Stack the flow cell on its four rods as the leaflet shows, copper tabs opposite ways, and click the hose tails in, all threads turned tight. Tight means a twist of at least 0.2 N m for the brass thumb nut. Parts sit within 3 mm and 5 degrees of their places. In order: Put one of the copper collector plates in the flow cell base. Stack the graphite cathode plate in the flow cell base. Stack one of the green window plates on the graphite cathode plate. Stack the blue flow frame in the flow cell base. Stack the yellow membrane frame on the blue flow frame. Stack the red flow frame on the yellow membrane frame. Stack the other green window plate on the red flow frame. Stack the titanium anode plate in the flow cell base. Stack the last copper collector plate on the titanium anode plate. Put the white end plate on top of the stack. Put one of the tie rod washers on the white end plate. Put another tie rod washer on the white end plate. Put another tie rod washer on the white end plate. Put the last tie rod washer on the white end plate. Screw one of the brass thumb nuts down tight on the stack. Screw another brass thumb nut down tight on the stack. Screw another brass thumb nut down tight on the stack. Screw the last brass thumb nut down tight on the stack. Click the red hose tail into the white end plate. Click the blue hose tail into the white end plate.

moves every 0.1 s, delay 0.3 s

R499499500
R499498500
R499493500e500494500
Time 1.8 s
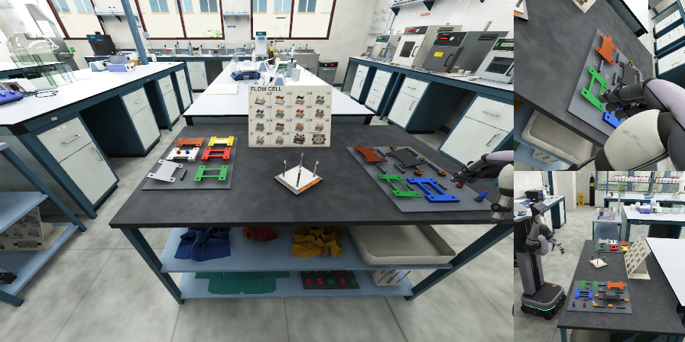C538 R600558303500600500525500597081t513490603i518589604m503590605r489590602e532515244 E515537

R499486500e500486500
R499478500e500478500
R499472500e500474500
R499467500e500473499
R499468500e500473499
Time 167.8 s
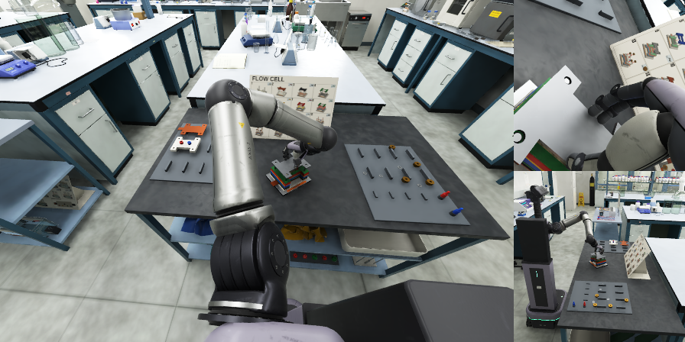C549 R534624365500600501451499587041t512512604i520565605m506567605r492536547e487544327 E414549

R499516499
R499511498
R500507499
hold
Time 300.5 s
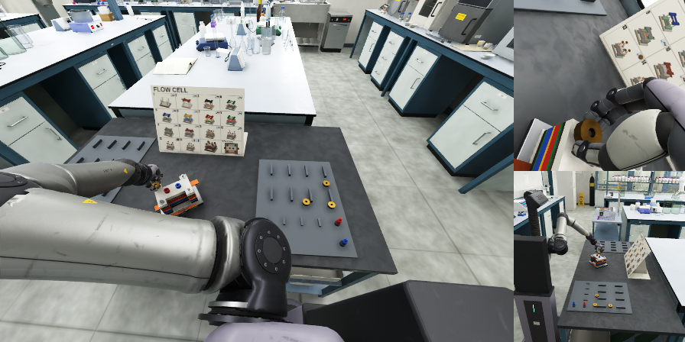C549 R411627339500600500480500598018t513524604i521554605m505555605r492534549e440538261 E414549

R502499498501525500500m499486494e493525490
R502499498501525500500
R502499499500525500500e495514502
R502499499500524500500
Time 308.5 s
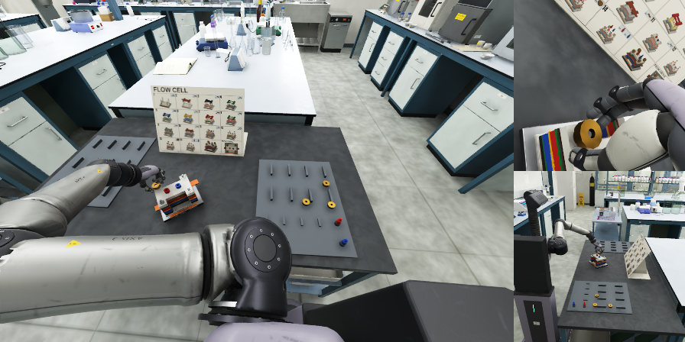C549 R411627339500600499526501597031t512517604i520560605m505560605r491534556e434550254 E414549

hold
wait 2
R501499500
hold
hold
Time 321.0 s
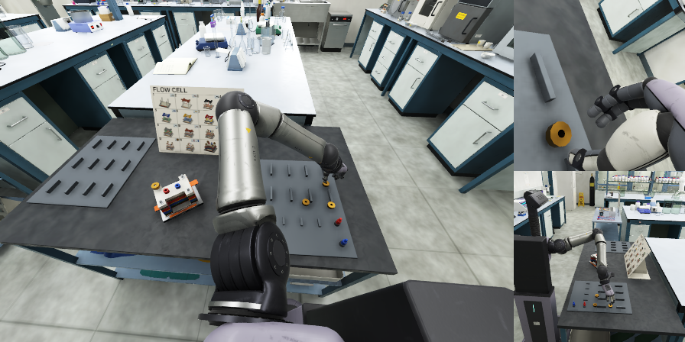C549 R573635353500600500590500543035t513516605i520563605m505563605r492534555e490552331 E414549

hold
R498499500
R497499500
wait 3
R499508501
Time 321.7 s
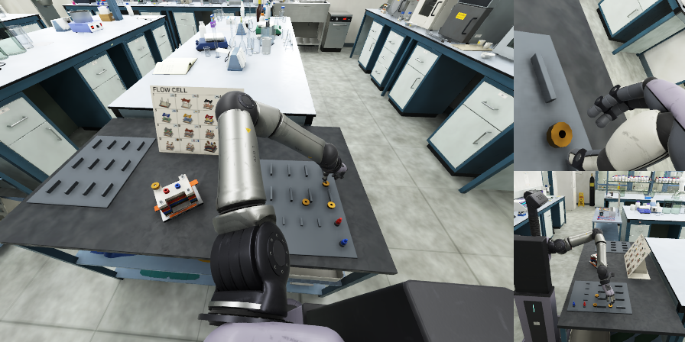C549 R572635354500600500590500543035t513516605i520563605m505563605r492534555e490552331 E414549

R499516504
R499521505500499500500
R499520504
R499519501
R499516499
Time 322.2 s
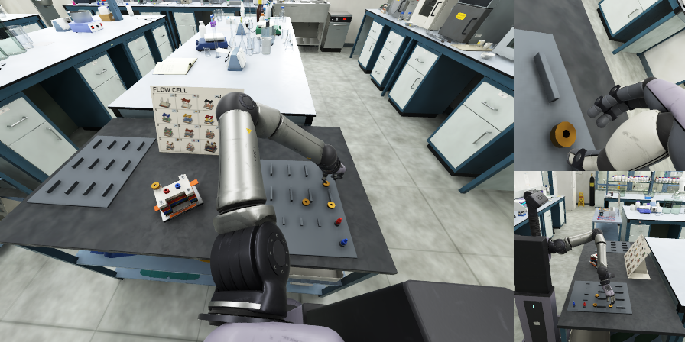C549 R572637354500600500590500543035t513516605i520563605m505563605r492534555e491553331 E414549

R499511499
hold
hold
hold
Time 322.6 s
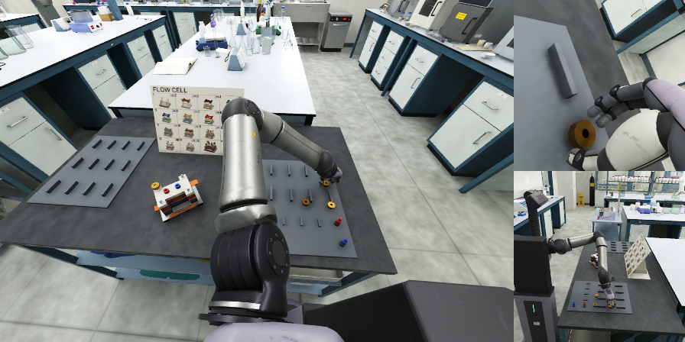C549 R572644355500600500590500544035t513516605i520563605m505563605r492534555e492557332 E414549

hold
Rt500507500i500495500m500495500
hold
Ri500495500m500495500
Rt500506500i500494500m500495500
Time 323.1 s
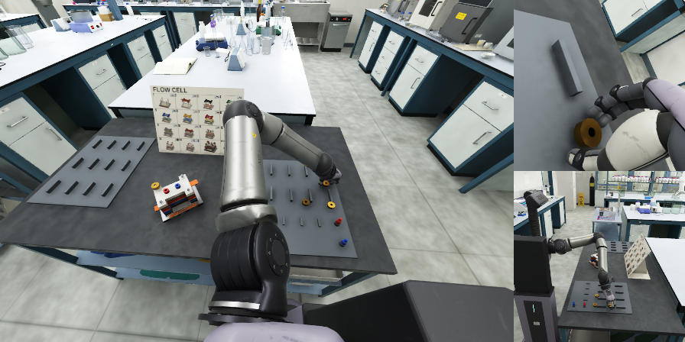C549 R572645355500600500590500544035t513516605i520563605m505563605r492534555e493558333 E414549

Rt500505500i500494500m500495500
Rt500500499i500499500m500495500
R499500499t500504499i499498499m500499499
Rt501510497i499495498m500497498r500500499
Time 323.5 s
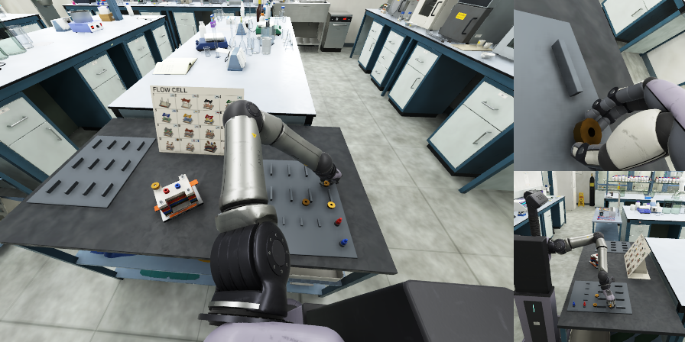C549 R572645355500600500590500544022t513523605i520557606m505557605r492534555e493558333 E414549

Rt501515496i499493498m500496498r500500497
Rt501512497i499495499m500496499
Ri499494499
Rr500500498
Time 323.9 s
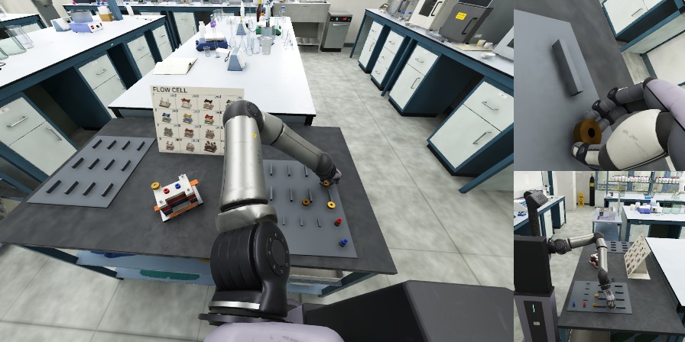C549 R572646355500600500590500544020t513523605i520556605m505555605r492534555e493558333 E414549

Rm500496498r500500498
Rt501512497r500500498
Rr500500498
Ri499493498r500500498
R499497499t502512497m500495499r500500498
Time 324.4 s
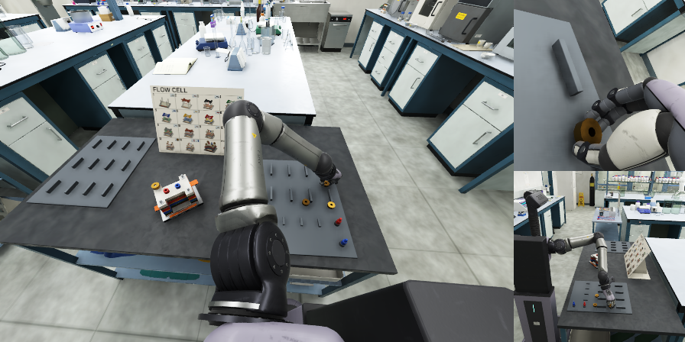C549 R572646355500600500590500544020t512524604i520556606m505555605r492534551e493558333 E414549

R497489500t502513497r500501498
R493480501500499500500m500495498
R478478504500497500500t502513496
R462480507500493500500e477472487
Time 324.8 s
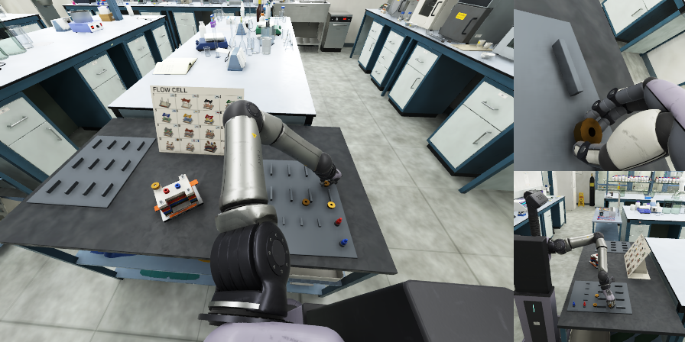C549 R572645355500600500590500544019t512524604i520556606m505555605r492534549e493558333 E414549

R446484511500491500500t502514496i499492498m500495498r500501499
R437485513500489500500
R432486515500488500500m500494498
R431486515500488500500
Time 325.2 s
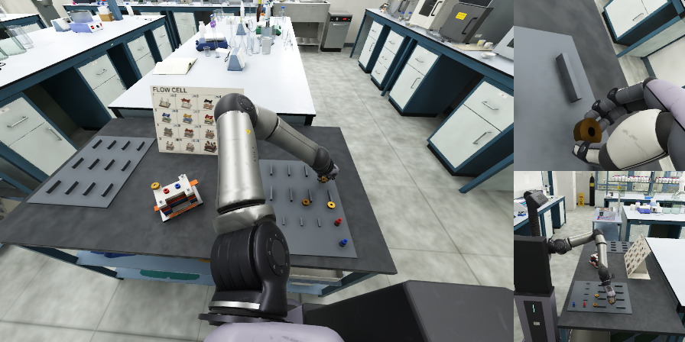C549 R566639357500600500589500547019t513524604i520556606m505555605r492535548e488552330 E414549

R430487515500488500500e473472472
R430487514500488500500
R430487515500487501500
R431486515500488501500
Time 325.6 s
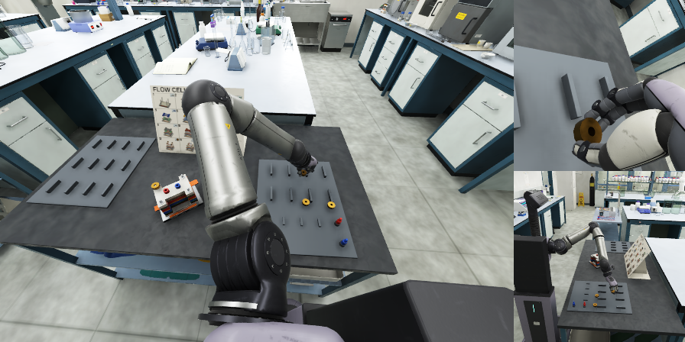C549 R545635362500600500582500558019t513524604i520556606m505555605r492536547e476542323 E414549

R431486515500488501500
R431485516500488500500e516471481
R431485516500487500500
R430486515500488500500
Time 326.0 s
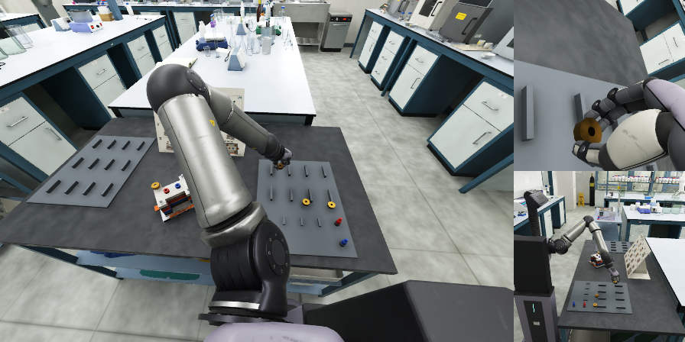C549 R522631367500600500573500569019t513524604i520556606m505555605r492536547e470533313 E414549

R430486515500488501500
R430486515500488501500
R431486515500488501500e505500502
R431486515500488500500
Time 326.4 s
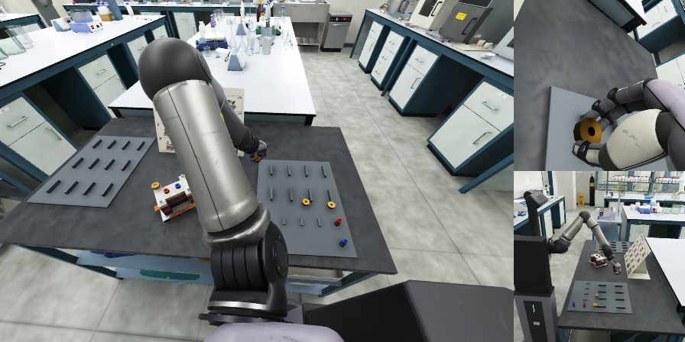C549 R498626373500600500562500578019t513524604i520556606m505555605r492536547e475524307 E414549

R430486515500488500500
R430486515500487500500
R432487515500487501500
R435487514500488501500e491515512
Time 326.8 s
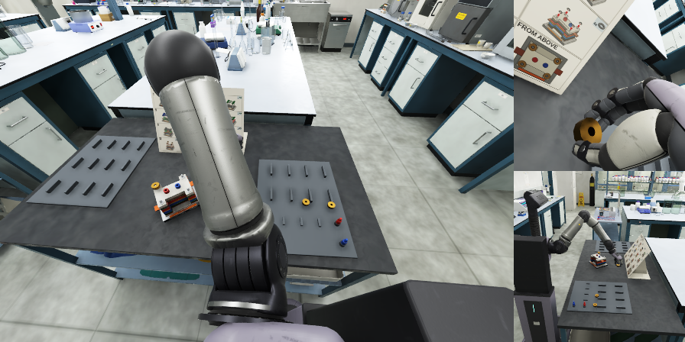C549 R475622378500600500551500586019t513524604i520556606m505555605r492536547e477523307 E414549

R444489512500490501500
R456491509500493501500
R473494505
R488496502501498501500
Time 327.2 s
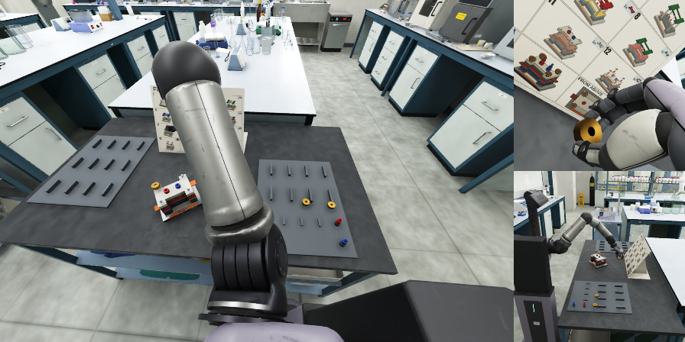C549 R452618383500600499538500592019t513524604i520556606m505555605r492536547e476527311 E414549

hold
hold
R500499499
hold
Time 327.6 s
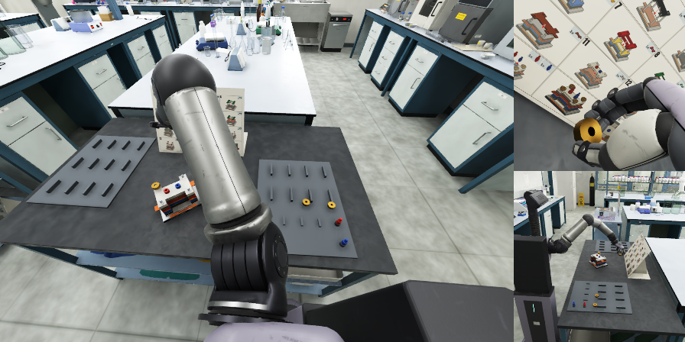C549 R441616386500600499532501595019t513524604i520556606m505555605r492536547e474531313 E414549

B501504500
B503515500
B505531500
B507544500
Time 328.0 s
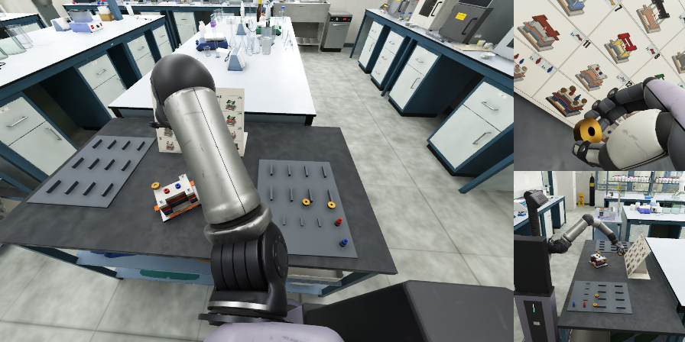C549 R441616386499600500532500595019t513524604i520556606m505555605r492536547e474530313 E414549

B508552501
B509554501
B508550500
B507540500
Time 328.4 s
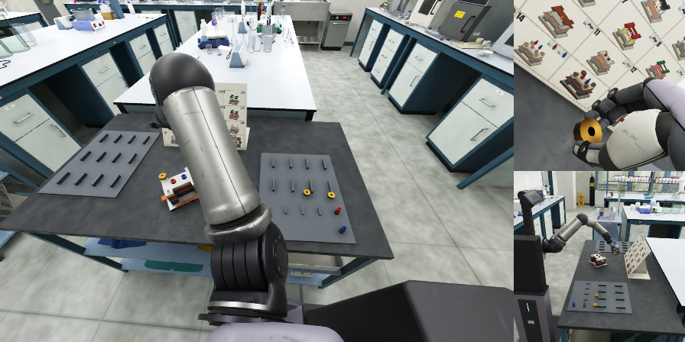C549 R440615385499600500532500595019t513524604i520556606m505555605r492536547e474530315 E414549

B504526500
hold
hold
hold
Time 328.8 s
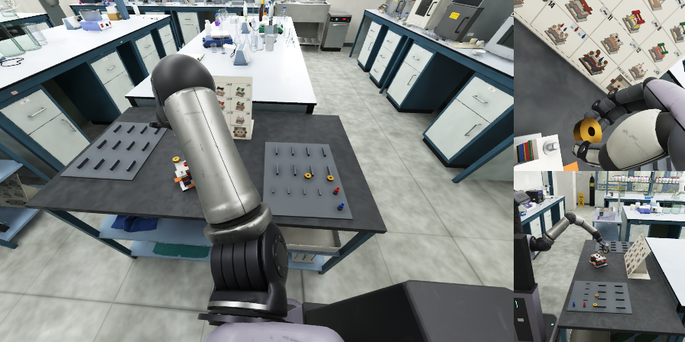C549 R441615386500600500532500595019t513524604i520556606m505555605r492536547e474531316 E414549

hold
hold
hold
hold
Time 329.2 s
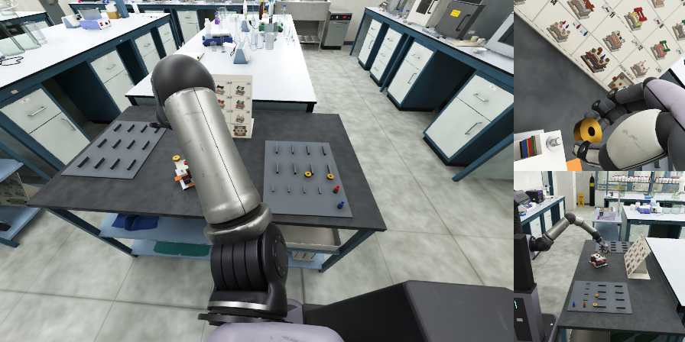C550 R441616386499600500532501595019t513524604i520556606m505555605r492536547e473531313 E414549

hold
hold
hold
R500504498
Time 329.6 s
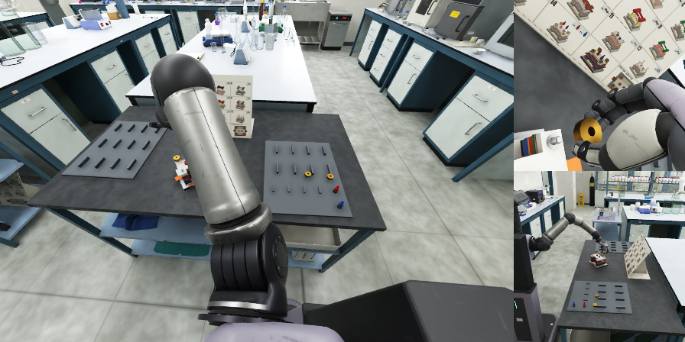C549 R441616386499600500532500595019t513524604i520556606m505555605r492536547e474531313 E414549

R499509498
R499513498
R499513498
R500509498
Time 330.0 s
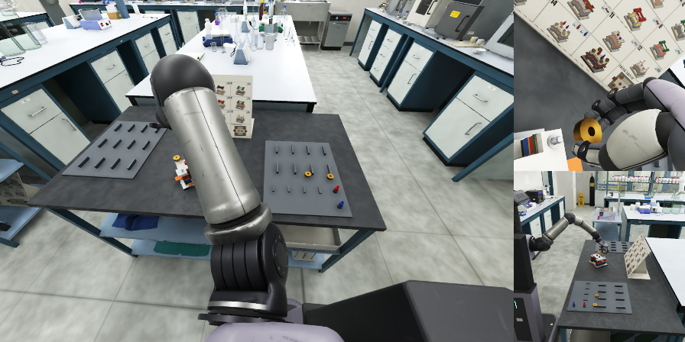C549 R441616386499600500532500595019t513524604i520556606m505555605r492536547e473531313 E414549

hold
R500501499
R500500499
hold
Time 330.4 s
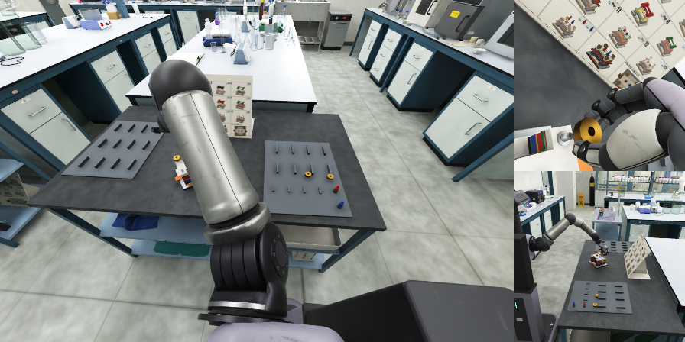C549 R440620385499600500532500595019t513524604i520556606m505555605r492536547e472532314 E414549

hold
hold
Ri499491498m500495499
R501499499
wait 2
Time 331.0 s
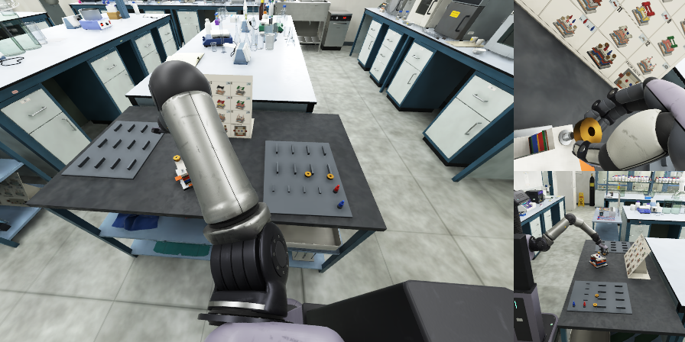C549 R440621385499600500532500595019t513524604i520556606m505555605r492536547e471533314 E414549

R500499499
R499501499
R498503500
R499504500
R499504500
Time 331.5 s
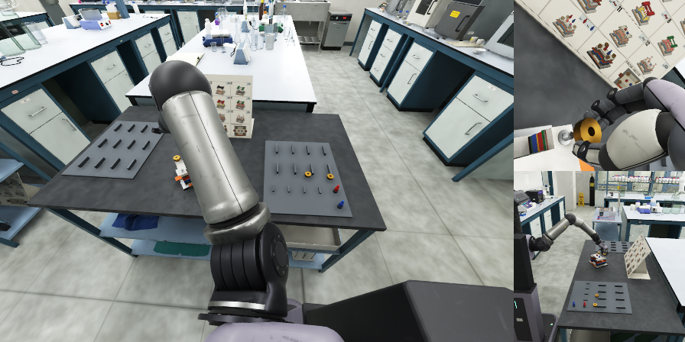C549 R440621385499600500532500595019t513524604i520556606m505555605r492536547e472533314 E414549

R500503499
R500503499
R500503499
R500503499
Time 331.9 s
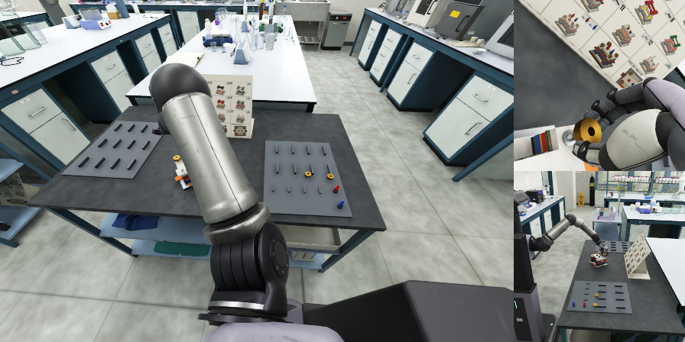C549 R440623386500600500532500595019t513524604i520556606m505555605r492536547e471534315 E414549

R500502499
R501502499
R501502499
R501503499
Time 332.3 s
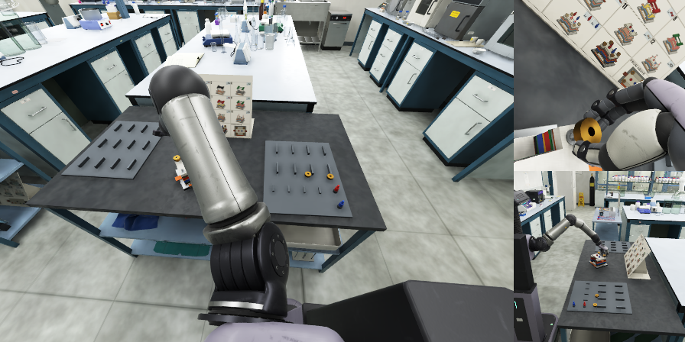C549 R440624386499600500532500595019t513524604i520556606m505555605r492536547e470535315 E414549

R500503499
R500502499
hold
R501500499
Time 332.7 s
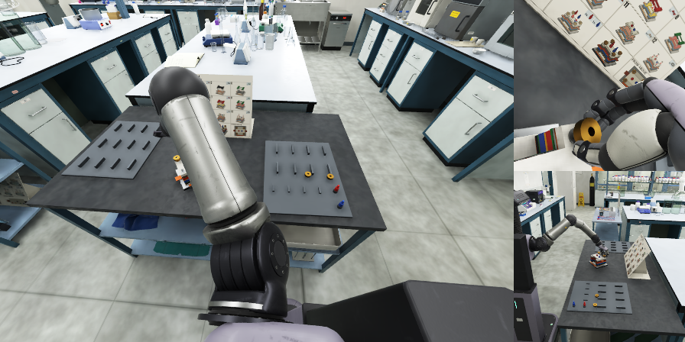C549 R440625386499600500532500595019t513524604i521556606m505555605r492536547e470535315 E414549

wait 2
R500500499t501507498i499496499m500498499
R500500500t499500500i500499500m500500501
R501500504t500498500i500502500m500502500
R501500507t500497500i500503500m500503500
R498500509t500497500i500505500m500504500
R495500510t501498500i500505500m500505500r500499502
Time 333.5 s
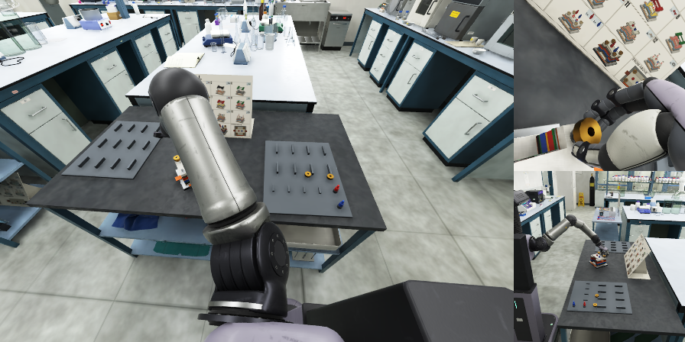C549 R440626386499600500532500595021t513523605i521556606m505555606r492536547e470536315 E414549

R493499513i500503500r500499504
R495499515t502504499i499500500r500498506
R500499516t503507499r500499505
R506500516t502509499r500499505
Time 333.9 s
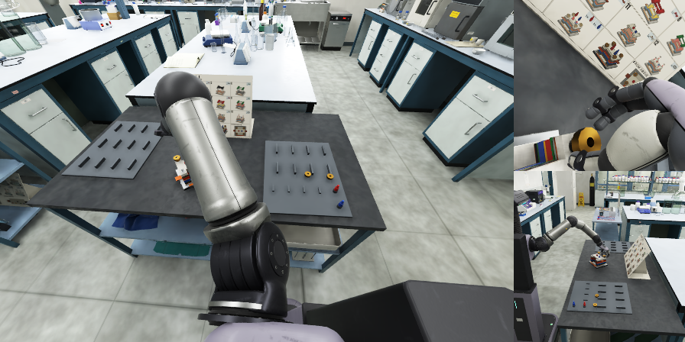C549 R439626389500600500532500595034t511514605i521561606m505559605r492535548e470538318 E414549

R513500513t500511499
R518499507t498511499
R520499499t495509499e505492498
R519499490t493504499
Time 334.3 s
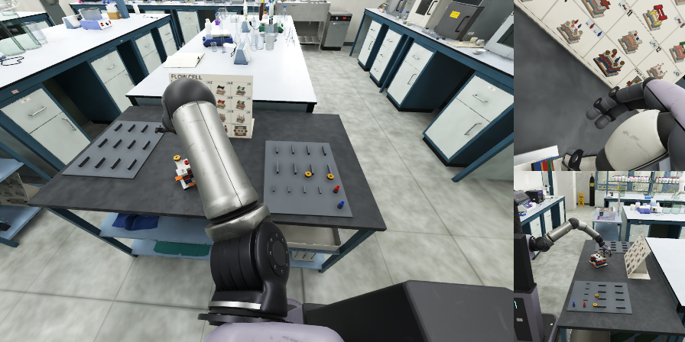C549 R439626394499600500532500595035t517514605i520561606m505561605r492534554e472541320 E414549

R511499484t493500499
R503499482t497496500
R496499483t500494501
R492499486t501493502
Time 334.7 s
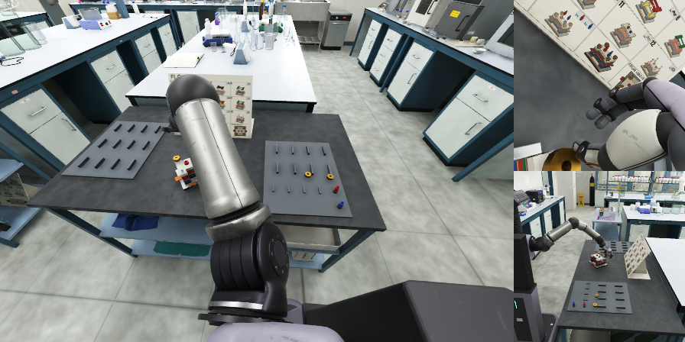C549 R444626393499600500532500595024t513524604i520561606m505561605r492533555e473540320 E414549

R487499489t502492502
R484499493t503492502
R483499500t505494501
R485499506
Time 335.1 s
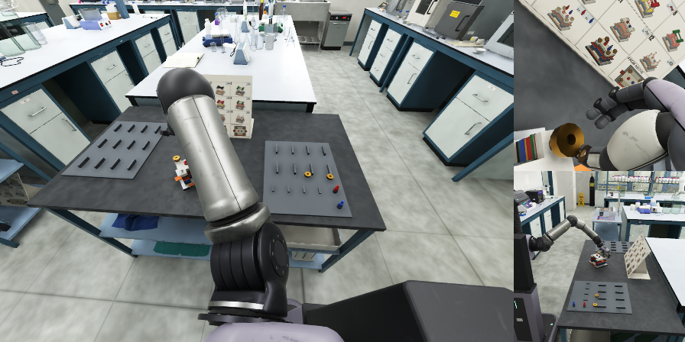C549 R444626389500600500532500595027t510522604i520561606m505561605r492533555e471536317 E414549

R489499511t506500500
R494499514t506503500
R500500516t504505499
R506500515t502506499
